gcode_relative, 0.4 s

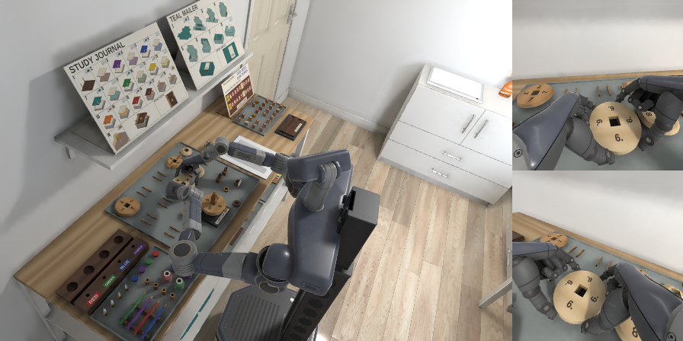R 597 -244 43, 1 47 -88, 100 0 2, 58, tips 14 -3 124, 14 96 125, 6 45 67, -10 41 59, -22 40 53. L 597 -177 41, 3 -59 -81, -100 -3 -1, 60, tips 14 4 124, 15 -96 126, 6 -45 67, -10 -41 59, -22 -41 53. Base. Camera 106 822 1321, 12 -70 -70, -94 -31 15

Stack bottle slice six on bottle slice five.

T1 G91 G1 X-35.4 Y14.9 Z70.2 A0.0 B0.0 C0.0 S43.1
T2 G91 G1 X-36.2 Y13.8 Z70.0 A0.0 B0.0 C0.0 S44.5
